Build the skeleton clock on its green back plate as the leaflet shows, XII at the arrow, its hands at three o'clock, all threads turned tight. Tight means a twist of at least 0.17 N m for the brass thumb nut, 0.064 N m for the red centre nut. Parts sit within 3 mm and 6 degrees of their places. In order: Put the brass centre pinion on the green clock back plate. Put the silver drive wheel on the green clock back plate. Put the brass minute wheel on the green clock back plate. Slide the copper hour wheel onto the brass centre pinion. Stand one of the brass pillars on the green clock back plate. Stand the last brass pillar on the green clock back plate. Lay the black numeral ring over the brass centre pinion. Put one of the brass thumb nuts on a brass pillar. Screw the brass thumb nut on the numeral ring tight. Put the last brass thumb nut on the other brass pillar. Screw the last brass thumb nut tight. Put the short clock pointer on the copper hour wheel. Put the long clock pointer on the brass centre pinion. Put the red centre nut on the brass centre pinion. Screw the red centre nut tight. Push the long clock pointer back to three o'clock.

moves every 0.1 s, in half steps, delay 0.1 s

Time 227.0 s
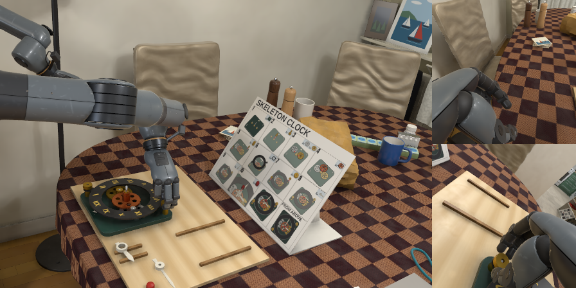C526 R484668499500600500551500414026t516526623i526569624m506569624r487541559e460581444 L408641577545584472462490408013t516474623i525433625m506457574r487460567e297565591

R497500499498390501500m500501500r500499505
R497498499498392501500r500499505e493456432
R499498498498392501500
R498500497498392501500
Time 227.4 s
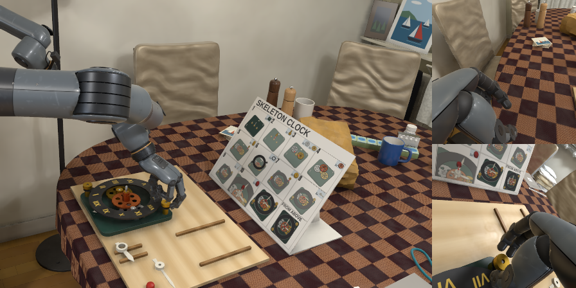C526 R483668499500600500598500480031t517523623i526571624m506571624r487540566e460572431 L408641576545584471461490408013t516474623i525433625m506457574r487460567e297565591

R498502497498390501500
R501500497499400503500
R502498496499420503500e483480459
R503498498501432502500
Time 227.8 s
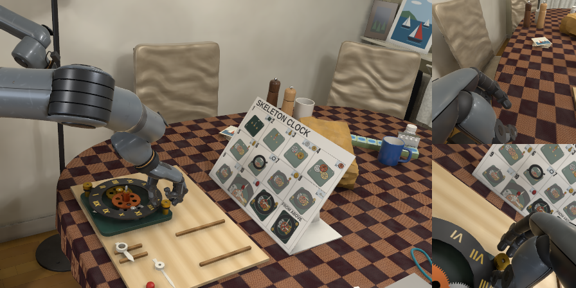C526 R483668498500600499584501554031t517523623i526571624m506571624r487540567e456567415 L408641576545584472461490408013t516474623i525433625m506457574r487460567e297565591

R503500498501442502500
R506498499501468502500
R507498500503490501500
hold
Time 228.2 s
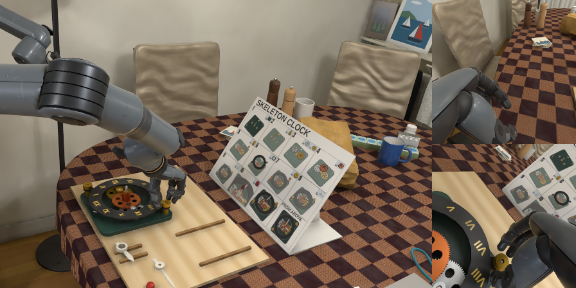C526 R483667498500600500562500579031t517523623i526571624m506571624r487540567e454564411 L408641576545584472461490408013t516474623i525433625m506457574r487460567e298565591

hold
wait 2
R501502497
hold
hold
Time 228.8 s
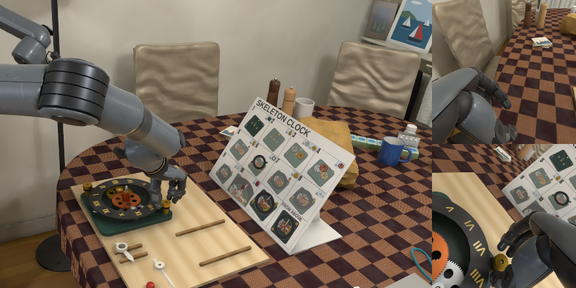C526 R483667498500600500562500579031t517523623i526571624m506571624r487540567e454564411 L408641576545584472461490408013t516474623i525433625m506457574r487460567e298565591

hold
Rt500504500i500496500m500496500
hold
R500500500500502500500i500496500m500496500
Rt500503500i500496500m500496500
